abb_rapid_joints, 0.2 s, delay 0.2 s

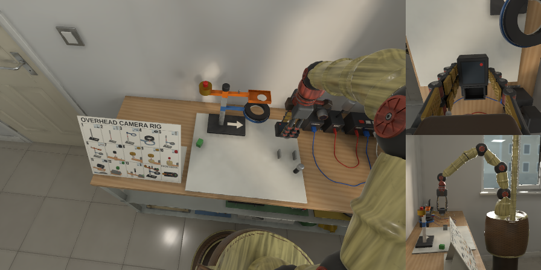R joints -7 9 28 93 -1 49 -98, 581 63 1046, 2 -1 -100, 97 26 2, 55. Torso joints 254. Camera 41 217 1730, 48 19 -86, 36 -93 0
MoveAbsJ [-6.8,8.6,28.4,93.1,-1.0,48.5,-97.7], vmax, fine, tool0;
g_MoveTo 55.4;
Set_torso [254.1];

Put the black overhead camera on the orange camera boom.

MoveAbsJ [-14.7,8.4,23.0,87.6,-2.1,59.1,-89.3], vmax, fine, tool0;
g_MoveTo 43.1;
